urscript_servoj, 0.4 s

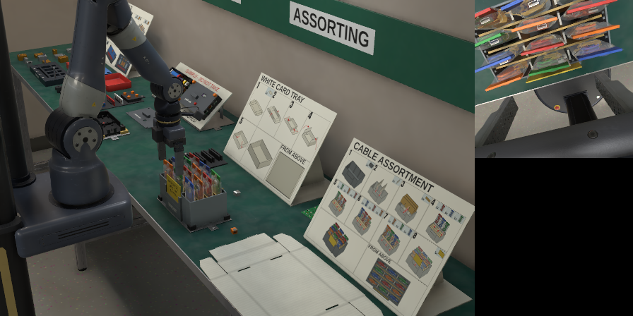R joints -8 22 124 0 35 8, 327 36 167, 0 0 -100, 0 -100 0, 100. Torso joints 581. Base. Camera -359 -1503 1000, 45 78 -44, 86 -51 0
servoj([-0.1354, 0.3783, 2.1662, -0.0038, 0.6022, 0.1432])
rq_move(23)
set_torso([0.581])
set_base([0.000, 0.000, 0.0000])

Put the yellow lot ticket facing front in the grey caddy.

servoj([-0.1356, 0.3320, 2.1561, -0.0033, 0.6616, 0.1434])
